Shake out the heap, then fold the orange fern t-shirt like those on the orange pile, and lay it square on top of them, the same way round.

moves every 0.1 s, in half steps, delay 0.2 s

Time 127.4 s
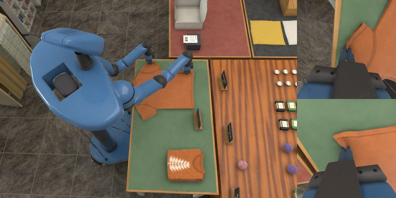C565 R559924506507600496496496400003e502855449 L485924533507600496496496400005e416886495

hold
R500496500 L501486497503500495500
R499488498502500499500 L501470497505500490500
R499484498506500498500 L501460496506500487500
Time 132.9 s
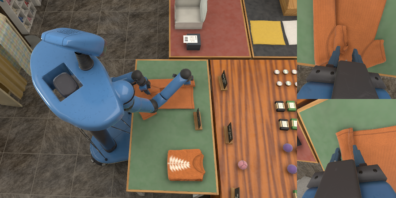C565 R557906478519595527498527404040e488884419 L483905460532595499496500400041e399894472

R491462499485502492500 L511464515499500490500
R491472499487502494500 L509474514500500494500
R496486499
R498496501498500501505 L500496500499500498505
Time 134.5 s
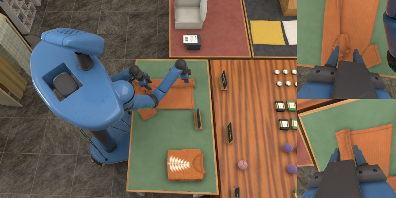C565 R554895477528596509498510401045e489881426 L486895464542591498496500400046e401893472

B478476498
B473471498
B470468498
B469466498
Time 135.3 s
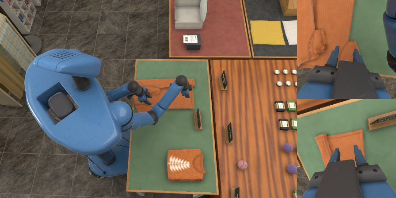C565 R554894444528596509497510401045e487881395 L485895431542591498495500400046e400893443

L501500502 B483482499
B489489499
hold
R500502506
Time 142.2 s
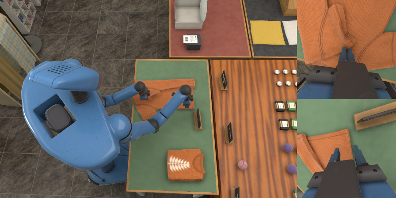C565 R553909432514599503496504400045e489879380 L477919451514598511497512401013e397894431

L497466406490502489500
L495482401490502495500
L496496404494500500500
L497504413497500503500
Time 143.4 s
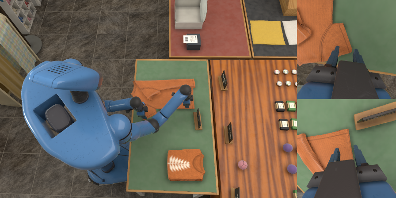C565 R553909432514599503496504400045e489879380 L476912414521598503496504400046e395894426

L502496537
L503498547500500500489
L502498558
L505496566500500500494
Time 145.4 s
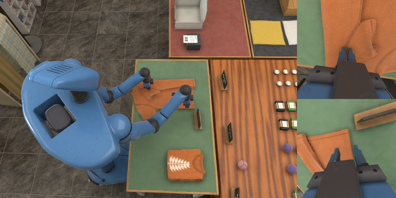C565 R553909432514599503496504400045e489879380 L482922474506600502496502400010e409890441

L500500519
L500500519
L501500516
L501500516
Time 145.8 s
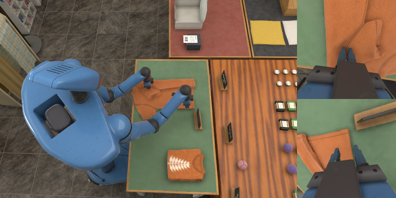C565 R553909432514599503496504400045e489879380 L482923477506600502496502400010e410889442

L500500519
L500500519
L502500518
L501500516
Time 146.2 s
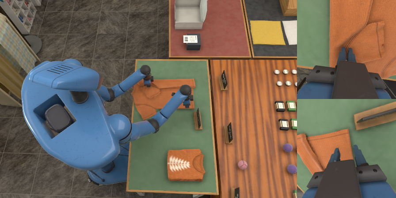C565 R553908432514599503496504400045e489879380 L482923481506600502496502400010e411889444

L499500511
hold
hold
hold
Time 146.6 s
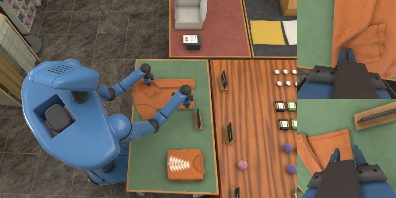C565 R553909432514599503496504400045e489879380 L482923484506600502496502400010e412888446

hold
hold
L501500497
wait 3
R502502499 L499492498499500498505
L498480494500498494506
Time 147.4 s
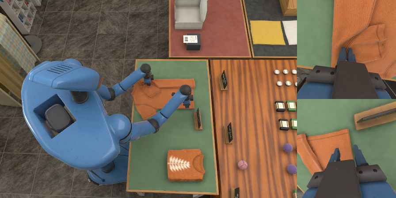C565 R553908432514599503496504400045e489879380 L482923484506600502496502400010e412888446

R502504499499498503500 L497470490501496489500
R502506499 L496466489500494487509
R502506499501500502500 L497472484500494487500
R504506499 L496478476501492489504
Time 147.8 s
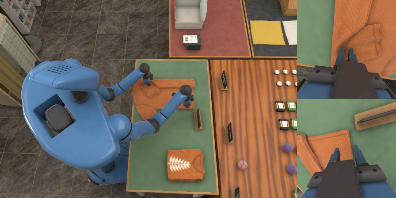C565 R553909432513599503496503400045e489878380 L482919482510599502498502400016e411889445

R504508499501500504500 L496486468499490492500
R504510499 L496492461498488494504
R504510499501500504500 L494496449497486497500
R503512501 L493494441497486497504
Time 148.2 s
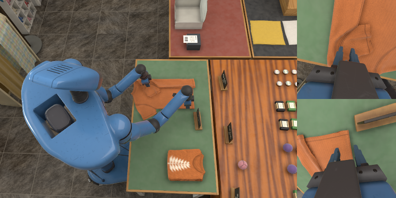C565 R554911432511599503496504400045e490878380 L481914477518598503505502400024e406891442

R503512501501500502500 L491494434497486497500
R502512499501500504500 L491496427497486497505
R503512497499500504500 L491498421497484497500
R503514497499500504500 L490498417497484497504
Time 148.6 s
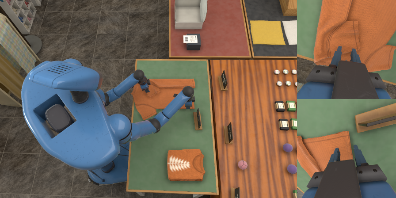C565 R555914432509599504496504400045e491878380 L480913464521598503516500401032e402893436

R502514499 L492496416497484497500
R500514500501500502500 L492498418495486497504
R500512500 L491500423495486497500
R500512500 L493500427497486497500
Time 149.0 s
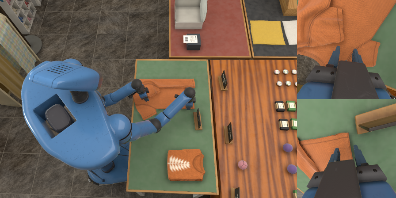C565 R555917432506600504496504400045e492877380 L478912446523597505528498404041e396894431

R500514500 L492504425498488501500
R502512499 L492508425500490506500
R502512499 L494514430501492508500
R500512500 L495520439500494506500
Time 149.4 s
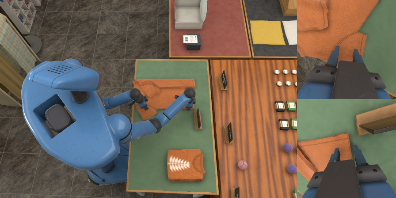C565 R556920432506600504496504400045e492877380 L476913429523597505538496408045e392895428

R500510500 L496522455502494506500
R501508502 L497522472502494506500
R500508500 L499526485501496508500
R500506500 L501528496499498511500
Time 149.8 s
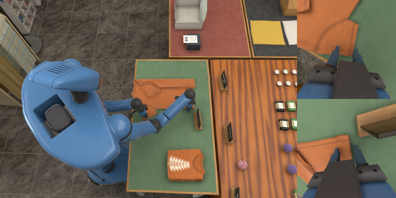C565 R556923432506600504496504400045e492878379 L475917416518598508543500410045e394894426

R500506500 L501526497499500511500
R500504500 L499520498501500508500
L498512501
hold
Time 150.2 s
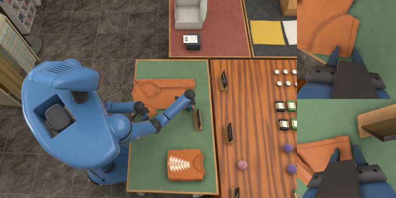C565 R556924432506600504496504400045e491878379 L475923414510599509545503411045e396894425

hold
hold
R501502502500500500493 L499504503501500502494
R499502503500500500487 L499504503501500502488
R499502504 L497504503500500500500
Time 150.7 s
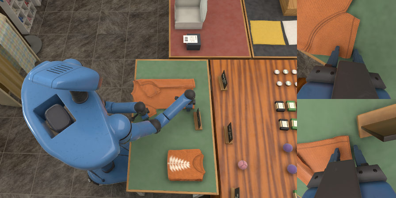C565 R556924432506600504496504400045e491878379 L475924414509599509545504411045e397894425

R501502504500500500487 L497504505500500500482
R501502502 L497504505
R501502502500500500490 L499504503500500500490
R501502502500500500490 L499504503500500500490
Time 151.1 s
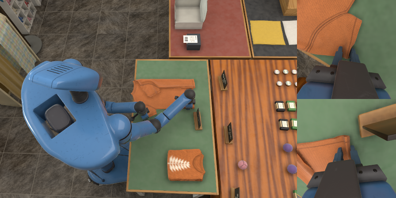C565 R556924433506600504496504400025e492877380 L474924414508599509545504411026e397894425

R501502502500500500496 L499504503500500500494
hold
R501502502498500501495 L499504503500500500496
hold
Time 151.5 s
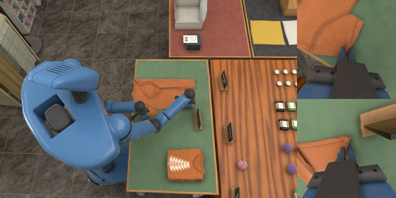C565 R556924433506600505496505400012e492877380 L474924415508599509545505411011e396894425

R501502502500500500495 L499504503
R501502504 L497504505
hold
hold
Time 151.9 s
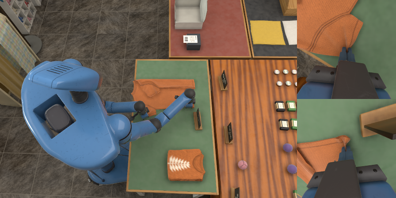C565 R556924433505600504496504400003e492877380 L474924415508599509545505411006e396894425

R501496504 L499494504501504496500
R501490504497500499500 L497484505499508492500
R501486504 L498476507499510490495
R501486502497500499500 L501472508499512490500
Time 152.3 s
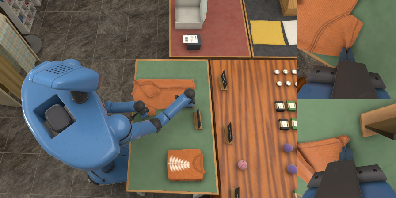C565 R556924434505600504496504400003e492877380 L474923416509599509544504410005e395894426

R501486502497500499500 L501472510501514489500
R501484504497500497500 L501470515501514489500
R500484506495500497500 L501470521501514489500
R499486509496500499500 L501470527501516489500
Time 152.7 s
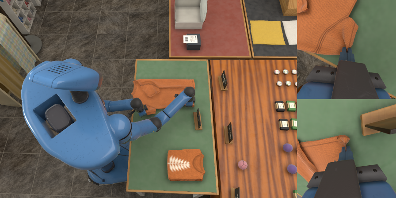C565 R556921435506600502496502400003e493876382 L474918418518598507536500407005e392895427

R500486513496500499500 L500470534501516489500
R501486515495500497500 L500470540501516491500
R501486515495500497500 L502472546501518491500
R501488515495500497500 L502476552501518491500
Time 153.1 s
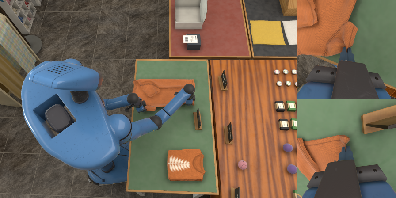C565 R556918437508600499496499400003e493874384 L474911424527596505525498403004e389895428

R502488518493500498500 L502480558502518493500
R500492519494500500500 L503482560503518495500
R501492521496500499500 L504486564503518495500
R501496521495500497500 L503492566503518495500
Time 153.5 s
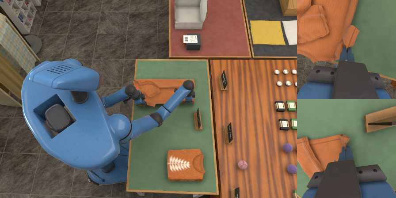C565 R556915440509599494496495400003e494871388 L474905435533594501511497401004e389895429

R501496523493500498500 L503496566501518497500
R501500521493500498500 L503500566502518499500
R501502521493500498500 L502506565500518500500
R501504521493500498500 L502510563498518501500
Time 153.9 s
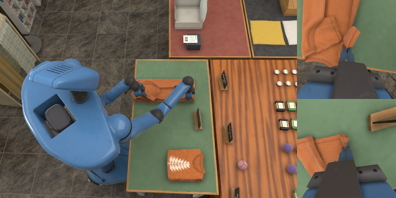C565 R556914445510599490496490401003e496866393 L475903450536593497496498400003e391895432

R502504520493500498500 L502514558499518498500
R501506516493502498500 L502518552499518498500
R499508515494502500500 L501520548500518500500
R500508513494500500500 L501522542500516500500
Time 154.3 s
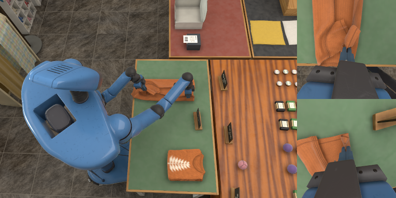C565 R557915450512598485495485401003e497861398 L476906464536593491482497402003e395894436

R501508510493500498500 L500524534500516500500
R501510508493500498500 L501524529500516500500
R501510508494500500500 L501524523501514502500
R500510506494500500500 L499524517501514502500
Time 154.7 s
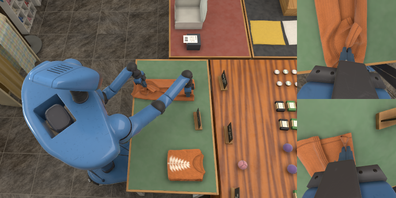C565 R557917452512597479494480402003e499855403 L476911473534593486469497405003e398893440

R499508504494500500500 L500524513501514502500
R501508502496500499500 L501522508501512502500
R501508502496500499500 L500518506501510502500
R497506499496500499500e518422528 L499516503499508503500
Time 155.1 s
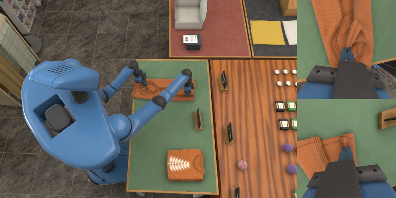C565 R557920454512596475494475403003e501846408 L476916477531593482459496409003e399892443

R497500499e510448518 L500510500501506502500
R497500499e504484505
hold
hold
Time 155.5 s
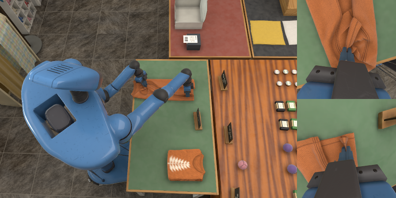C565 R557921454513595472494473404003e504834412 L476920478529594480453495412003e400892443

L503486503501500497500
L505472509503500497500
L507478515
L510492518
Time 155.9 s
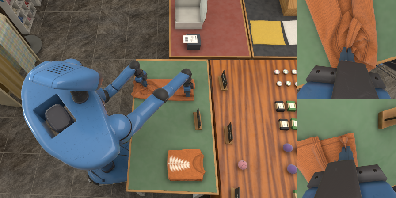C565 R557921454513595472494473404003e504834413 L477919479529594481453497412003e400892444

L509506516
L507516515
L504518511
L502516508
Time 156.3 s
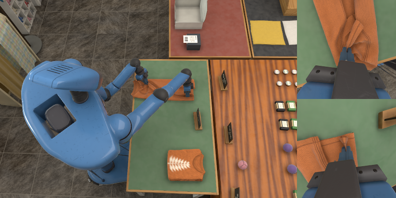C565 R557921454513595472494473404003e504833413 L478917482530594481453497412003e403891446

L501510504
hold
hold
hold
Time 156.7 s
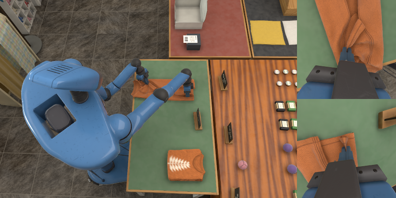C565 R557921454513595472494473404003e504833413 L479920484530594482453497412003e403891446

L504492501502504499500
L511484503503510497500
L518486505505516496500
L522496503505516496500
L521504501
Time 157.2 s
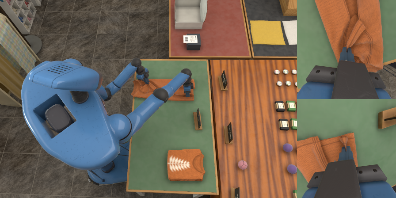C565 R557921454513595472494473404003e504833413 L480918484530594482450499413003e404890447

L517508501
L511510501500502500500
L506510500
hold
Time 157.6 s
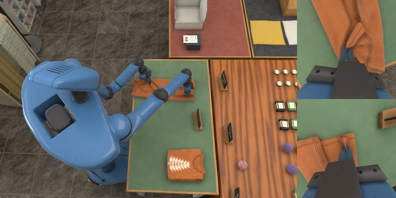C565 R557921454513595472494473404003e504833413 L485919485530594482444502417003e407889449

hold
hold
R499498498500500500525 L500500500500500500525
hold
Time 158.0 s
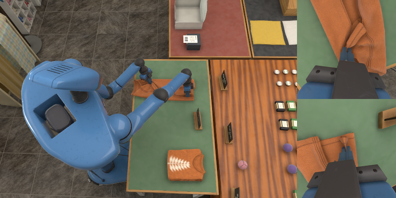C565 R557921454513595472494473404003e504833413 L486920485530594482444502417003e408889449

hold
hold
R500500500
hold
